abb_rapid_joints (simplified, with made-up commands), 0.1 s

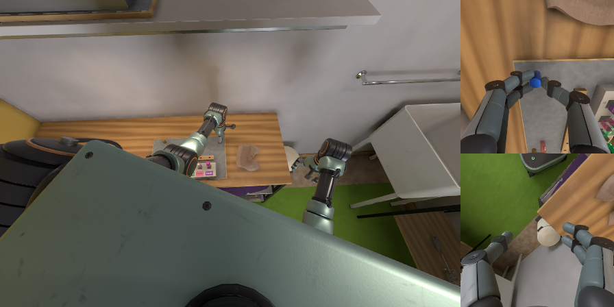R joints 7 -5 95 -5 -102 -72, 454 -206 163, 0 0 -100, 32 95 0, 80, tips 0 -49 146, 12 48 146, -12 48 146. L joints 24 2 54 2 -78 20, 534 253 64, 1 0 -100, -94 -35 -1, 9, tips 0 13 145, 12 -13 147, -12 -13 147. Torso joints 923. Base. Head 22 64. Camera 110 23 865, 40 16 -90, 37 -93 0
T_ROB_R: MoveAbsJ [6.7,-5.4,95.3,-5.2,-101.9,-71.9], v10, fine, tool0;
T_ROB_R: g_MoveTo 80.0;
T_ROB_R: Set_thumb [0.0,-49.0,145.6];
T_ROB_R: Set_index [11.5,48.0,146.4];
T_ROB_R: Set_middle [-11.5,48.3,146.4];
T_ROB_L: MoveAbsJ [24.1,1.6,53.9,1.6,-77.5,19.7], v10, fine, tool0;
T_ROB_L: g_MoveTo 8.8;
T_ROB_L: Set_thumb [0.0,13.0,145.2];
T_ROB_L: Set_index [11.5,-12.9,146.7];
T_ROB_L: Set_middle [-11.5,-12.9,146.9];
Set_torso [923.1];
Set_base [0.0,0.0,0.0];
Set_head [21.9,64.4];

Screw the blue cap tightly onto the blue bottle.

T_ROB_R: g_MoveTo 80.3;
T_ROB_R: Set_thumb [0.0,-48.8,145.5];
T_ROB_R: Set_index [11.5,48.1,146.3];
T_ROB_R: Set_middle [-11.5,48.5,146.2];
T_ROB_L: MoveAbsJ [21.7,1.9,65.3,1.8,-86.6,20.4], v500, fine, tool0;
T_ROB_L: g_MoveTo 0.0;
T_ROB_L: Set_thumb [0.0,2.7,140.4];
T_ROB_L: Set_index [11.5,-4.1,143.6];
T_ROB_L: Set_middle [-11.5,-3.9,143.8];
Set_base [0.1,-0.1,0.0];
Set_head [21.8,64.4];
